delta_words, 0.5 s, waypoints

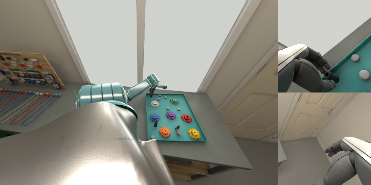R 408 71 -63, 0 100 0, 95 0 32, 96, tips 15 -12 123, 21 106 124, 4 106 125. L 106 525 587, 0 100 0, -3 0 -100, 28, tips 15 -26 125, 24 -68 125, 6 -68 125. Base. Head 71 42. Camera 576, 0 66 75, 100 0 0

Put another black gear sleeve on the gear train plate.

R right 0 L down 11 away 1 tipaway 0 close 8t500495500i500506500m500506500 B500500500
